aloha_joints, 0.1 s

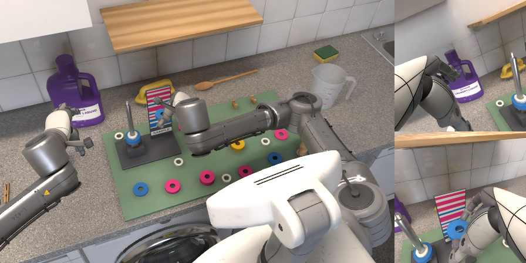R joints 67 35 -65 123 28 -105 140, 645 -11 219, 38 42 -82, 74 -68 0, 25, tips 15 21 122, 17 77 124, 7 48 68, -11 46 60. L joints 51 76 -53 129 33 -52 82, 652 237 246, 32 -28 -91, -94 5 -34, 104, tips 9 10 133, 25 -112 135, 6 -113 135, -11 -113 131. Torso joints 796. Camera -78 221 1054, 57 -28 -77, -41 -91 3
[0.883, 1.333, -0.925, 2.254, 0.575, -0.903, 1.429, 1.00, 0.009, 0.010, 0.133, 0.025, -0.112, 0.135, 0.006, -0.113, 0.135, -0.011, -0.113, 0.131, 1.172, 0.612, -1.132, 2.142, 0.485, -1.836, 2.451, 0.24, 0.015, 0.021, 0.122, 0.017, 0.077, 0.124, 0.007, 0.048, 0.068, -0.011, 0.046, 0.060, 0.796]

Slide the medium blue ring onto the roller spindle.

[0.882, 1.333, -0.925, 2.254, 0.574, -0.902, 1.430, 1.00, 0.009, 0.010, 0.133, 0.025, -0.112, 0.135, 0.006, -0.113, 0.135, -0.011, -0.113, 0.131, 1.265, 0.566, -1.089, 2.083, 0.561, -1.827, 2.403, 0.09, 0.015, 0.028, 0.121, 0.018, 0.070, 0.122, 0.007, 0.048, 0.068, -0.011, 0.045, 0.061, 0.796]
